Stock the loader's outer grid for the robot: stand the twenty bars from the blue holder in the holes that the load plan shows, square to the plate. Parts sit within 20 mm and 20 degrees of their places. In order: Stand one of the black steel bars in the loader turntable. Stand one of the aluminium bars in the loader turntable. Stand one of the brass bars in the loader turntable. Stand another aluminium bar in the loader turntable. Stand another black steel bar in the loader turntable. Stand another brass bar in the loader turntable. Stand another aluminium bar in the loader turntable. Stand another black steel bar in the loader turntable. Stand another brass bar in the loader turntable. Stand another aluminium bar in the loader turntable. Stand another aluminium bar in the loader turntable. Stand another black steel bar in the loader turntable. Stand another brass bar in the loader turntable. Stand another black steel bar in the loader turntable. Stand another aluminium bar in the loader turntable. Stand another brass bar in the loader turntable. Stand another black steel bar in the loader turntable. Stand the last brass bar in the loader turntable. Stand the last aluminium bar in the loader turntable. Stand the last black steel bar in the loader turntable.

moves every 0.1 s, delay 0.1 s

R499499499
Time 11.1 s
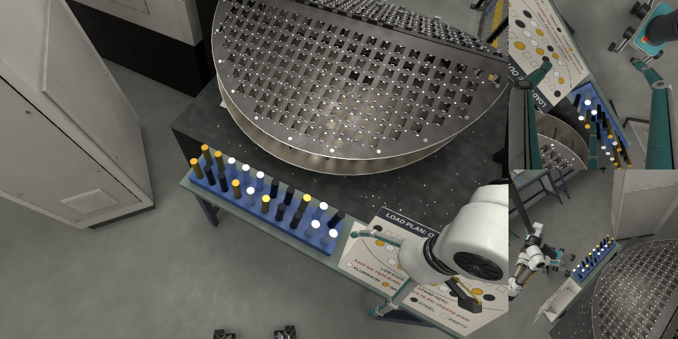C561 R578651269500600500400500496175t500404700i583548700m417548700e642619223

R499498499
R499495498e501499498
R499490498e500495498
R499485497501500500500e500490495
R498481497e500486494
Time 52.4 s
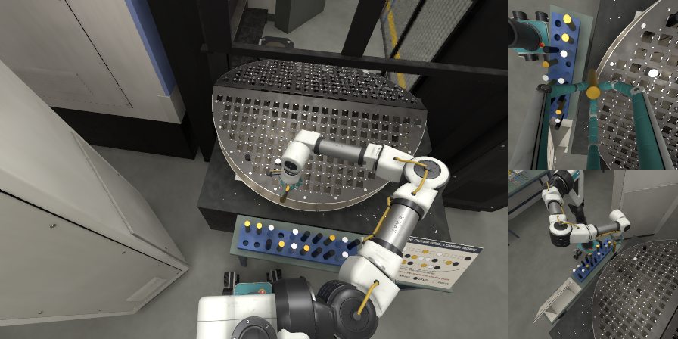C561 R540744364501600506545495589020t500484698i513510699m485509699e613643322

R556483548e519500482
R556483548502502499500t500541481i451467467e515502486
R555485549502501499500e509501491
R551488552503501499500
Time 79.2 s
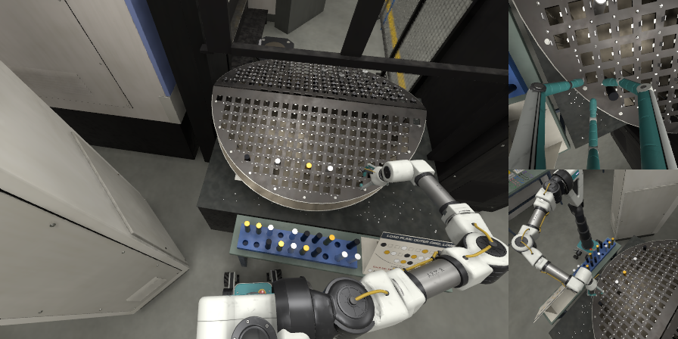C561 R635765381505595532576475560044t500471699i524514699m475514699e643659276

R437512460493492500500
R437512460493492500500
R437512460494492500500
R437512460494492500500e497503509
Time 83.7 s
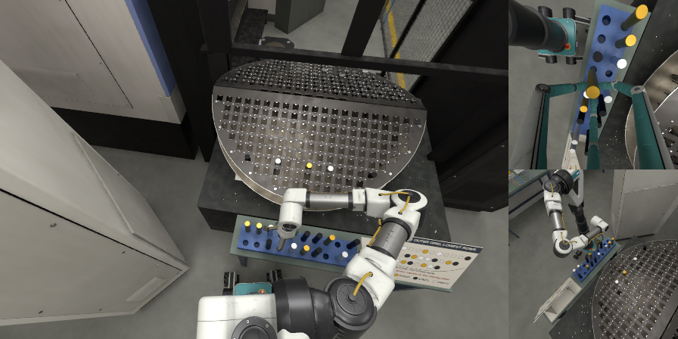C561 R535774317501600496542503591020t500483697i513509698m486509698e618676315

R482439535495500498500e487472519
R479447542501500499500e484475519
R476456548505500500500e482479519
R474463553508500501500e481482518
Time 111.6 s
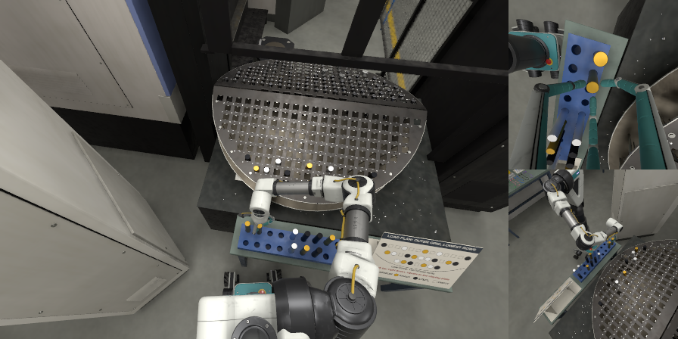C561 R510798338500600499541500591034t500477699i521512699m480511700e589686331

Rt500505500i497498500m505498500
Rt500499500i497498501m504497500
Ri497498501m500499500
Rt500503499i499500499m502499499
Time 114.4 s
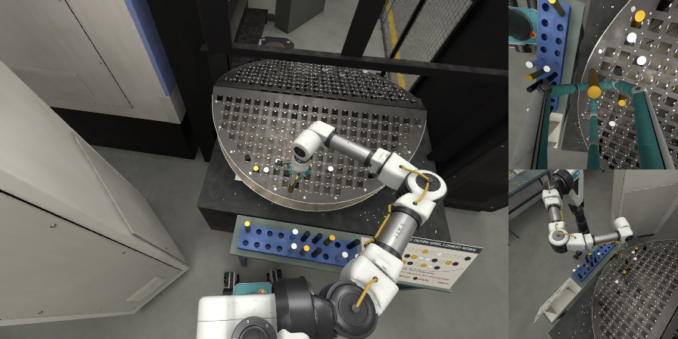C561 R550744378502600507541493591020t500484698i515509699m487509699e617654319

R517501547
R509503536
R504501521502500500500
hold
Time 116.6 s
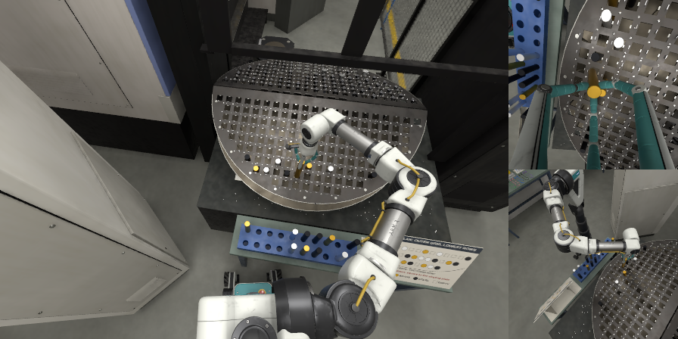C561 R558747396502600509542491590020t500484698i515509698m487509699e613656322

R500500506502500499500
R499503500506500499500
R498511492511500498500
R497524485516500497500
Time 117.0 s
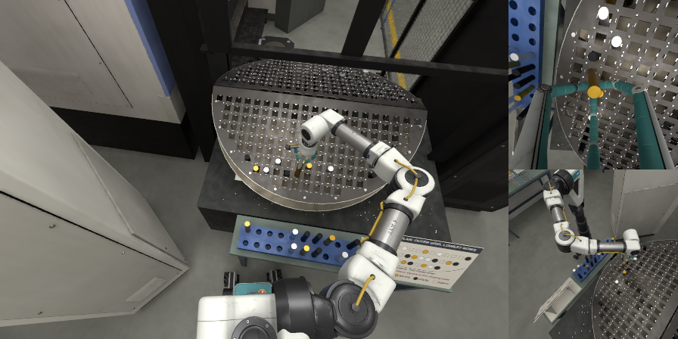C561 R559749397503599512542488590020t500484698i516509699m487509699e612657323

R496536482519500497500
R496547485519500497500
R495553490518500498500
R497551497e496522500
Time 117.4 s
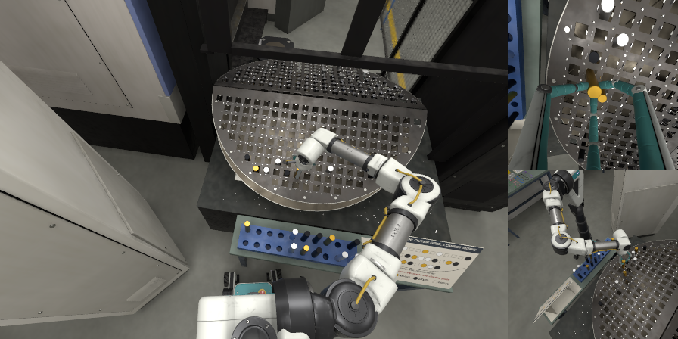C561 R558762395506595530541470586020t500484698i516509699m487509699e617660319

R498545503
R499533506t500539483i448469465m550468466
R499523505502500500500
R499512502
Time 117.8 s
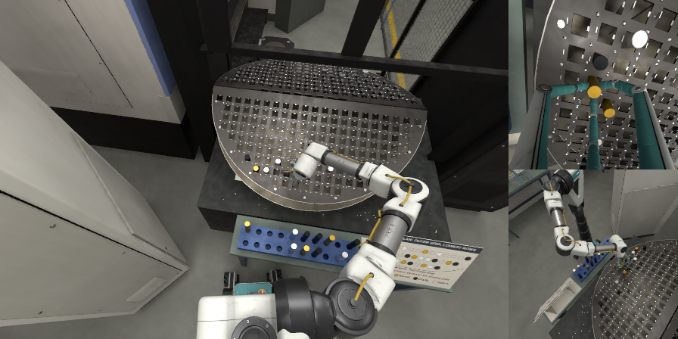C561 R558777396507593537541464584020t500484698i515509699m486509699e615667319

hold
hold
hold
R499500499t500530488i459475476m540475477
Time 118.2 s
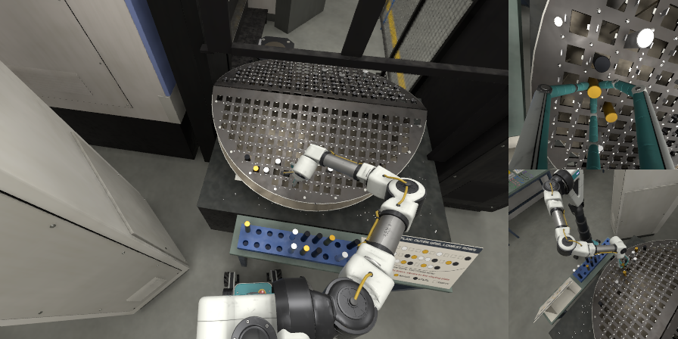C561 R558779397507592538541463583020t500484698i515509699m486509699e614669320

Rt500510497i485491494m515491494
Rt500499500i501500500m499500500
R499497498t500499500i501501500m499500500
R498484493t500499500i501501500m499501500
R498470485499500500500t500498500i501501500m499501500
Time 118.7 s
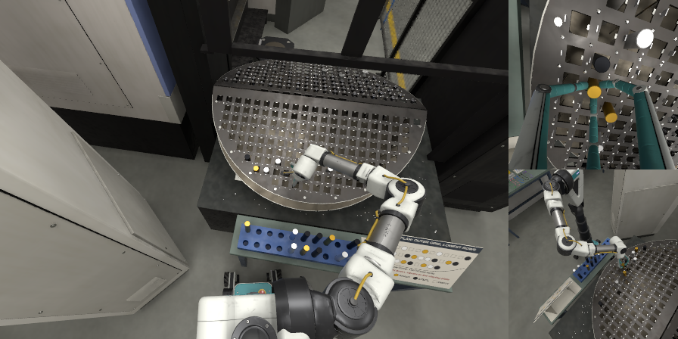C561 R558779398507592538541463583025t500482698i517510699m484510699e614669320

R496466469497500500500t500494500i504502500m494503500
R496473453493500501500t500492501i507503500m492504500
R495491442490499501500i505502500
R495505438488499502500t500496501m497501500
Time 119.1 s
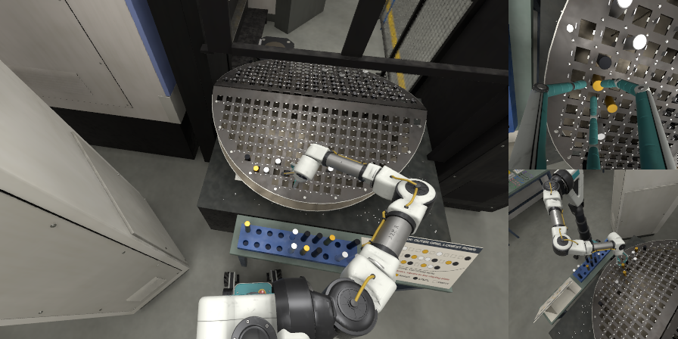C561 R558771390506593535541465584036t500476698i522513699m479513699e619665317

R495516435488500502500e512504486
R495521435487500502500e510505488
R495522435487500502500
R494523435487500502500
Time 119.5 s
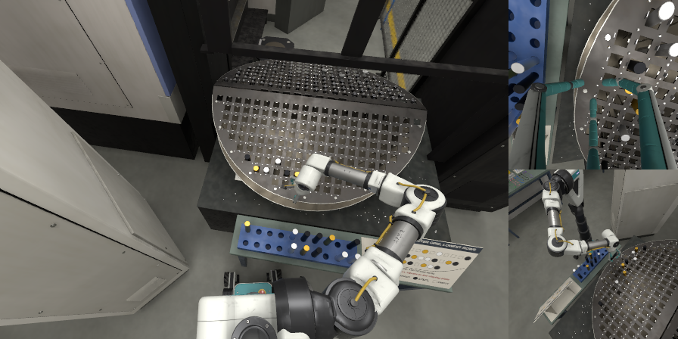C561 R556774370504597524541477588043t500472699i524514699m475514699e623665313

R495525435487500502500
R495526436487500502500
R495528439488499502500
R495529444489499502500
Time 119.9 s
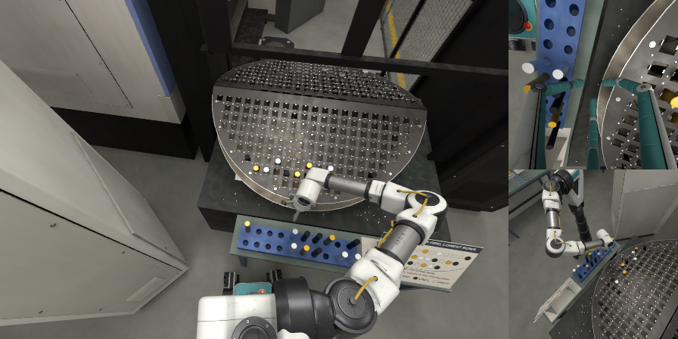C561 R555783349502599510542490590043t500472699i524514699m475514699e625669309

R496527455
R497522466
R498514479498500500500
hold
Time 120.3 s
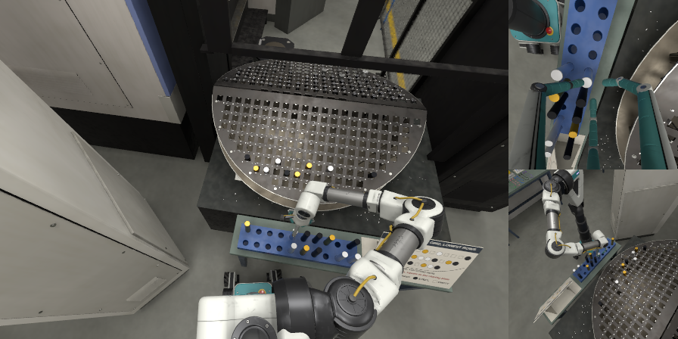C561 R554791333500600501541499591043t500472699i524514699m475514699e625674307

hold
hold
hold
hold
hold
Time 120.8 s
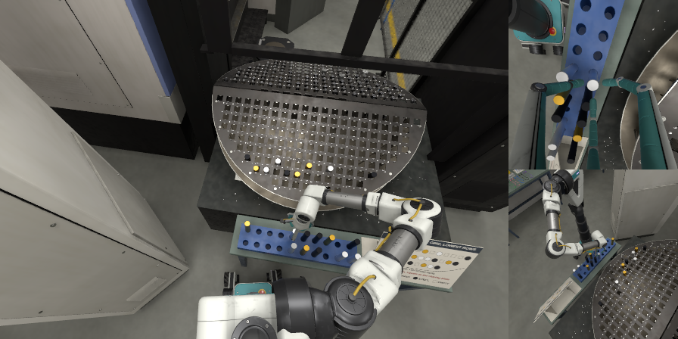C561 R553793330500600500541500591043t500472699i524514699m475514699e625675307

R499499500
R499500500
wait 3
R500508499t500502500i498499500m502499500
R500517499t500504500i496498500m504498500
R499522499t500504500m504498500e494508504
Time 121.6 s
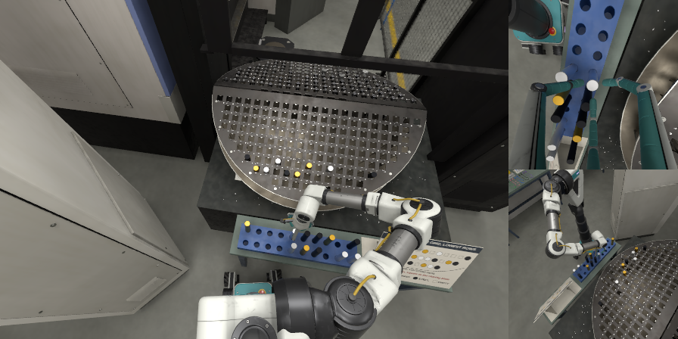C561 R553794331500600500541500591042t500473699i524514699m476514699e625675307

R499521499t500504500i496498500m504498500
R499514500t500504500i497498500m504498500
R499508499t500504500i497498500m504498500
Rt500504500i497498500m504498500
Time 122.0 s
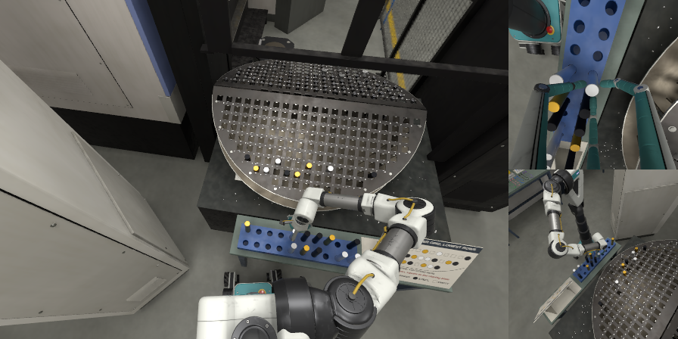C561 R554801330500600500541500591031t500478699i519511699m481511699e623678309

Rt500504500i497498500m504497500
Rt500499500i496498500m504497500
Rt500508497i490494496m510494496
Rt500525490i470483486m530483485
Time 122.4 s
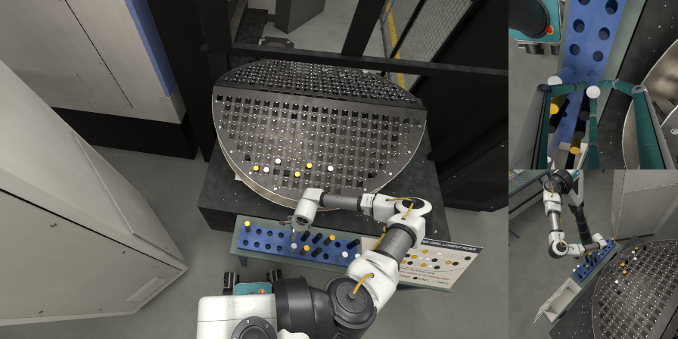C561 R554802331500600500541500591025t500481700i517509699m484509700e623678309

Rt500541481i453474472m547474471
R499496499t500543480i449471468m551471468
R499481499t500541481m550471468
R499463499t500540481i450469467
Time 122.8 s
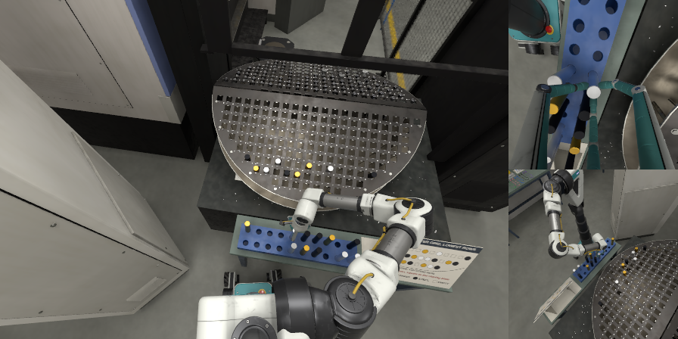C561 R554802330500600500541500591021t500484697i515509699m486509699e623678309

R499445499
R499433499
R501428504500501500500
R503428511
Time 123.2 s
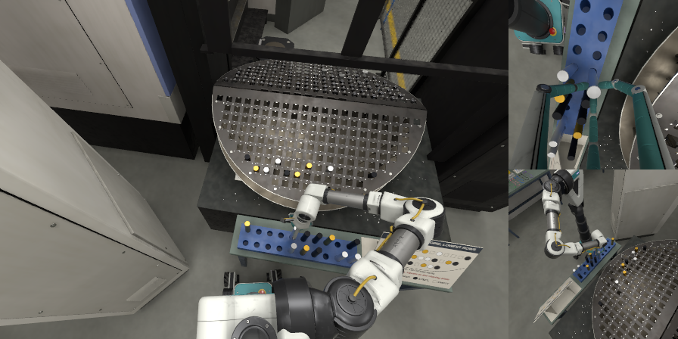C561 R553788331500600500541500591020t500484697i515509699m486509699e627672306

R506433522501502499500e513468490
R510439532
R513446543502502499500
R516452551502502499500t500539482m550471467
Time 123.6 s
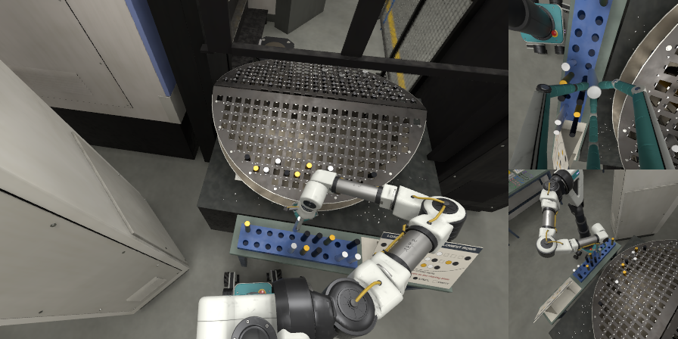C561 R555767337500600501542499591020t500484697i515509699m486509699e631662303

R517458555503502499500
R518462558503502499500
R518466560503502499500
R518468561503503499500
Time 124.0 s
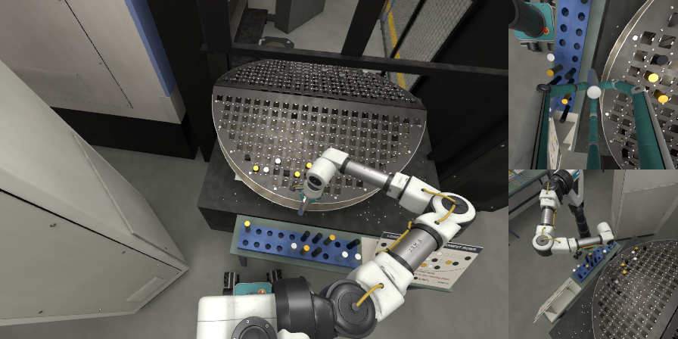C561 R561753354501600503544496590020t500484697i515509699m486509699e631657304

R518471563
R517475563503502499500e486490519
R516485563503502499500
R513494561
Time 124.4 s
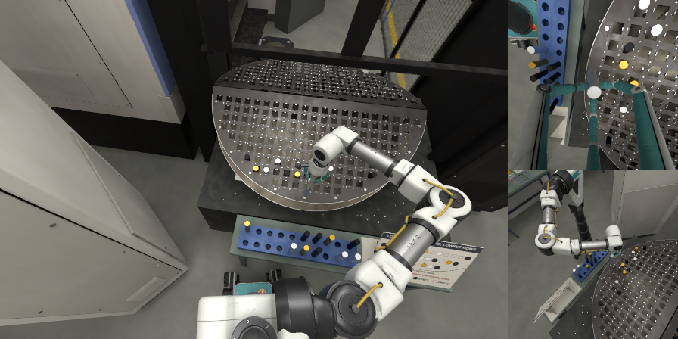C561 R567745374502600505547494588020t500484697i515509699m486509698e627654308

R510501551
R507504539502501500500
R504503522
R501501510
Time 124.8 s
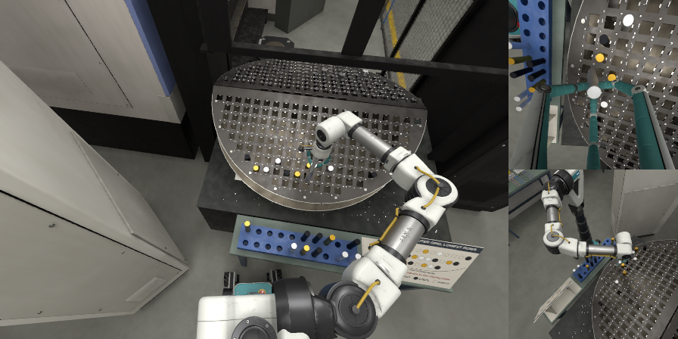C561 R571744391502600507548493588020t500484697i515509699m486509698e621653315

hold
hold
Rt500538483i449469466m551471467
hold
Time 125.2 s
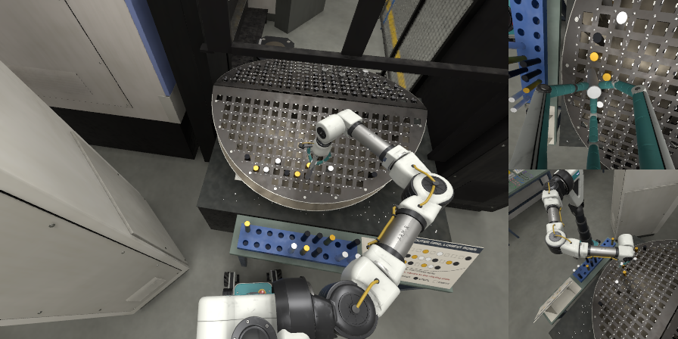C561 R572744394502600508548492587020t500484697i515509699m486509699e620654317

hold
hold
R499497498
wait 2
R500502498501500500500
R501507499502500500500
R501510499
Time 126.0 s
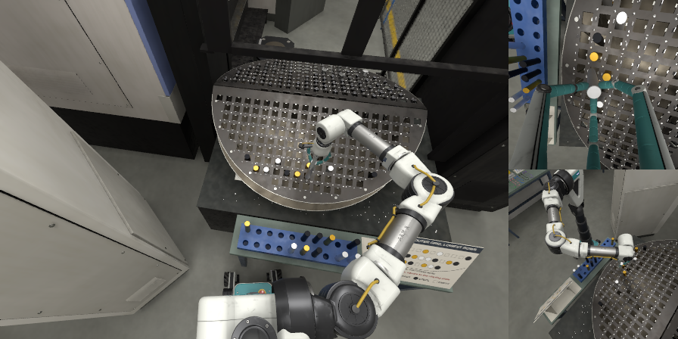C561 R572745394502600508548492587020t500484697i515509699m486509699e620654316

R501508501
R500505504
R500503506502500500500
R499506501505500499500
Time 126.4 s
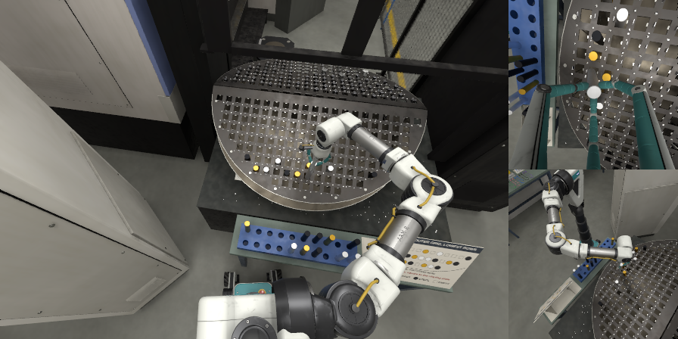C561 R572748395502600510548491587020t500484697i515509699m486509699e620655316

R498513493510500498500
R497525486514500497500
R496537483517500497500
R496548486517500497500
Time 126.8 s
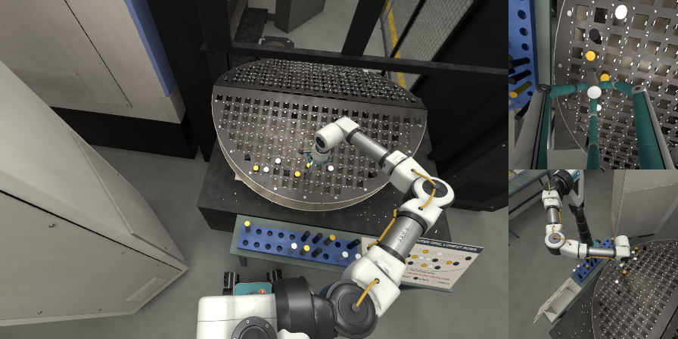C561 R572752395504598518548483586020t500484697i515509699m486509699e622657314

R496554491516500498500
R497553498511499499500
R498547504t500537484i448469465e492519505
R499535507
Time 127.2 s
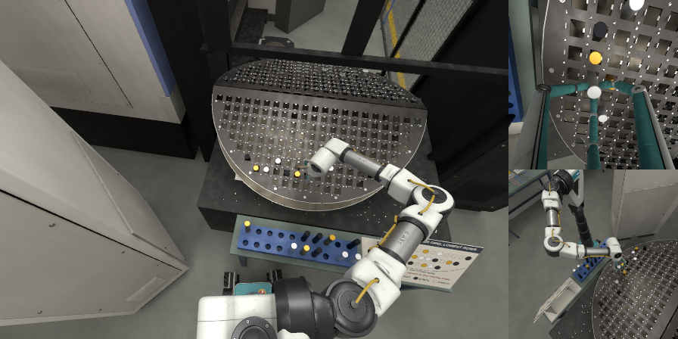C561 R572768393507594534548468582020t500484697i515509699m486509699e624663311

R500524506502500500500
R500514503
hold
hold
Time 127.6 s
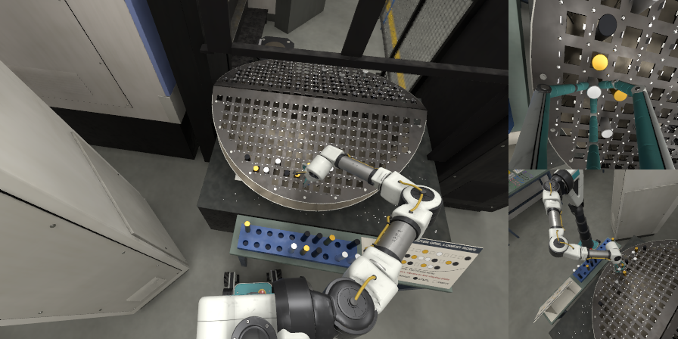C561 R572779395506593536547466581020t500484697i515509699m486509698e621668313

hold
R500502500t500529489i459475476m540478477
Rt500510497i485491494m515492494
Rt500499500i500500501m500500501
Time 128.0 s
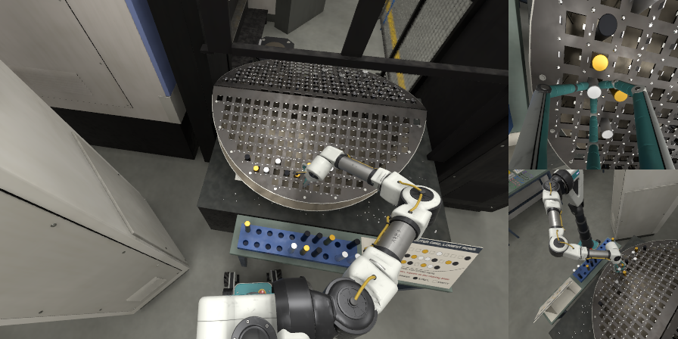C561 R572780396506593536547465581021t500484697i515509699m486509698e621668314

R500498499t500499500i501501500m499500500
R499484493t500499500i501501500m499501500
R497469485499500500500t500499500i501501500m499501500
R492464467497499500500t500494501i505503500m494503500
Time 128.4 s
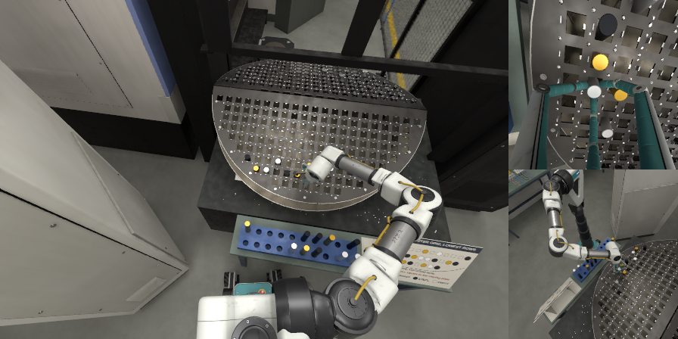C561 R572778395506593536547465581026t500481698i518511699m484510699e622667313

R487471450494499500500t500491501i507504500m492504500
R483488438491498500500t500493501i505503500
R481502433490498501500t500497501i502501500
R481512431490498501500e509501488
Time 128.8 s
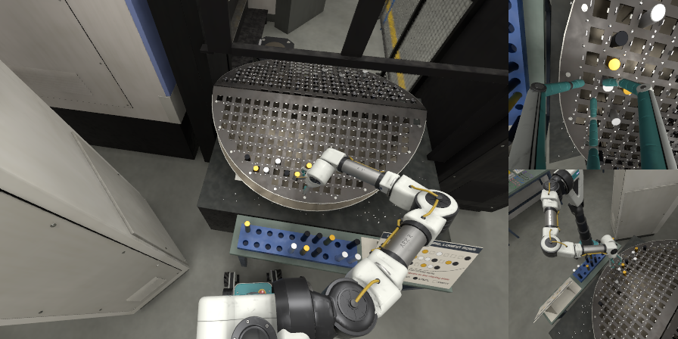C561 R568770380505595531546470584042t500473699i524514699m476514699e627663308

R481516430490498501500
R480517430490498501500
R480518430489498501500
R481518430489498501500
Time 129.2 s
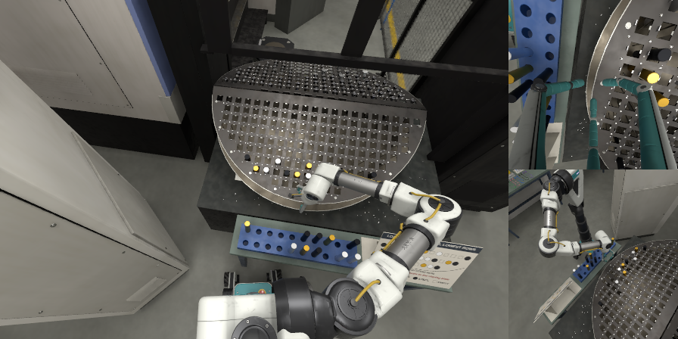C561 R562776358504598521544480587043t500472699i524514699m476514699e629664305

R481518430489498502500
R481519431490498502500
R481521432490498501500e499513498
R481525435490498501500e497515501
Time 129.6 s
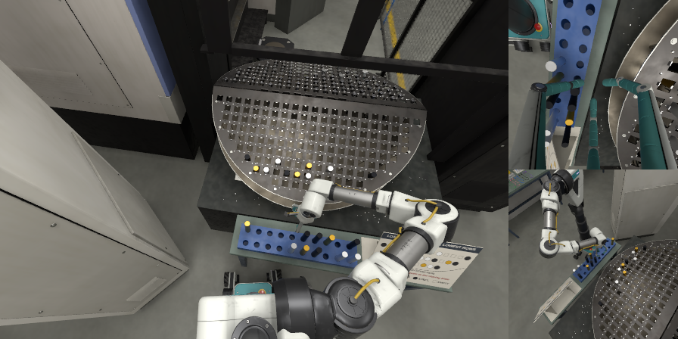C561 R557782336502600510543491590043t500472699i524514699m476514699e630668303

R483527440491498501500e494518502
R486526450e495519500
R489521463e496515500
R493514477498500500500
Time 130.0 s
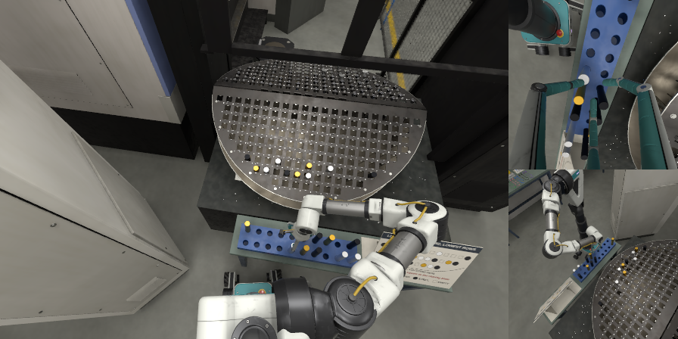C561 R552791317501600501541499591043t500472699i524514699m476514699e628674304

hold
hold
hold
hold
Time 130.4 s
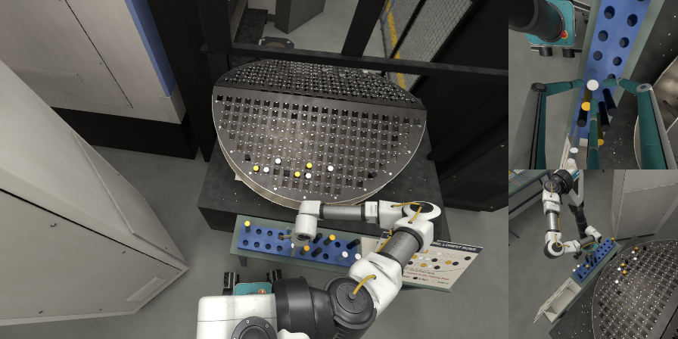C561 R551793313501600500541500591043t500472699i524514699m476514699e626676305

hold
hold
R499499500
hold
R499500500
hold
hold
R499499499
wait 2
R500508499t500505500i496497500m503497500
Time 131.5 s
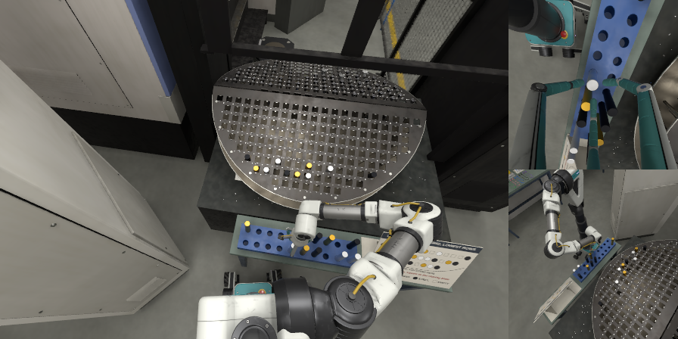C561 R551794313501600500541500591043t500472699i524514699m476514699e626676305

R500517499
R500523499t500505500i496498500m503498500
R499522499t500505500i496498500m504498500
R499515499i496498500
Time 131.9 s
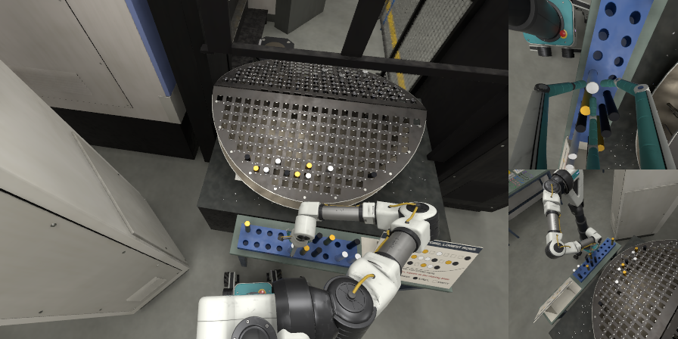C561 R551799313501600500541500591033t500478699i520511699m479512699e625679306

Rt500505500i496498500m503498500
Rt500505500i496498500m503498500
Rt500499500i500499500m503498500
Rt500507498i491494497m508495498
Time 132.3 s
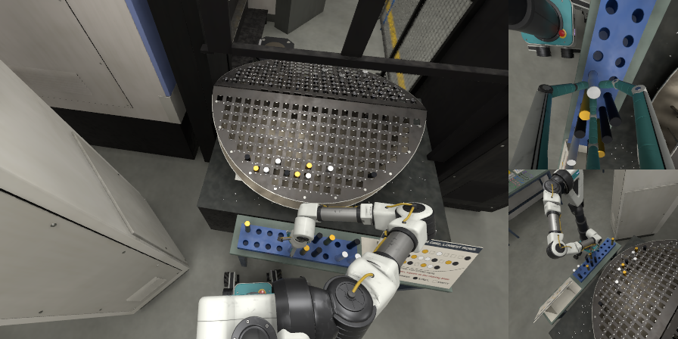C561 R551802313501600500541500591025t500483700i517510700m482510699e624681306

Rt500524490i470483486m528484487
Rt500539482i454474473m544476475
Rt500531487i462478480m537479481
R499496499t500529488i462476480
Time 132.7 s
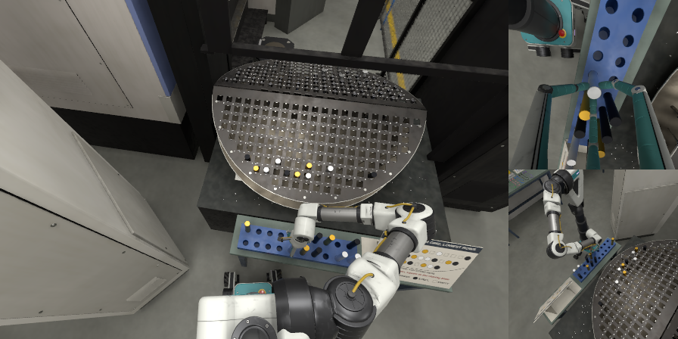C561 R551802313501600500541500591021t500486698i515510699m484509699e624681306

R499482499t500528489
R499464499
R499446499
R499434500
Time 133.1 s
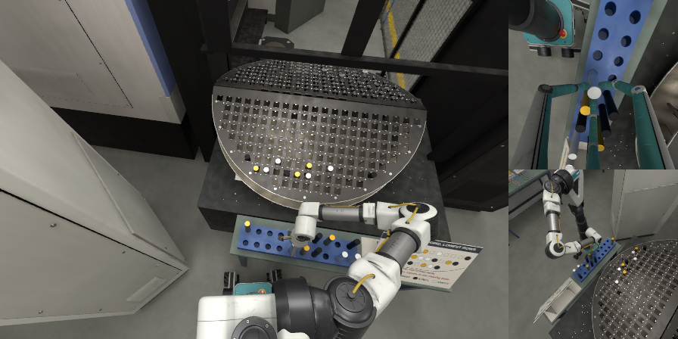C561 R551796313500600500541500591021t500485698i515510699m484509699e625679305

R500429503496500500500t500532486i457473475m542476477e518464488
R502429508492501500500t500536483i453471470m546474472e515464490
R506432518489502500500t500540481i448468466m551471468e514466490
R511436527490502500500e511469490
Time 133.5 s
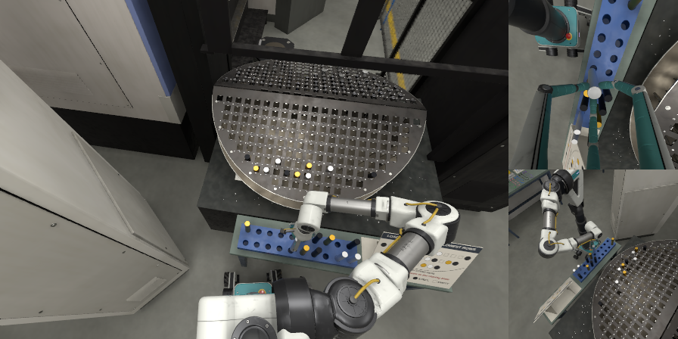C561 R552775315500600496542504591021t500486698i515510699m485509698e630669302

R517443537494503500500
R521451544498503500500
R524459549503504499500
R526466553506503499500
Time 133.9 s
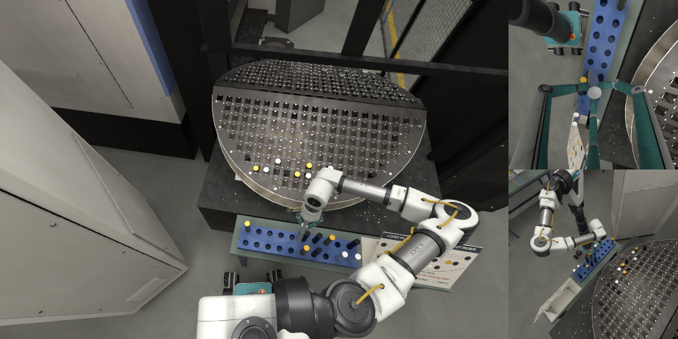C561 R557757326500599489544510589020t500486698i515510699m485509698e634660299

R528472556507503499500
R529477558508503499500
R530480559509504498500
R530481560509504498500
